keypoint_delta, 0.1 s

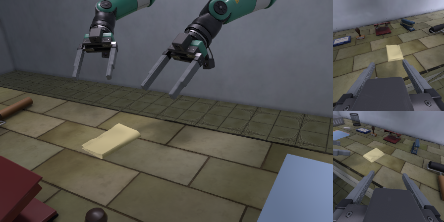R -213 232 736, -7 53 -84, -100 0 8, 80. L -32 234 609, -59 54 -60, -71 0 70, 80. Base. Camera 1171, -3 43 90, 100 7 0

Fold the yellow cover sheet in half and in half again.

R500500500500500500500500500 L522495511495496503500496495 B500500500
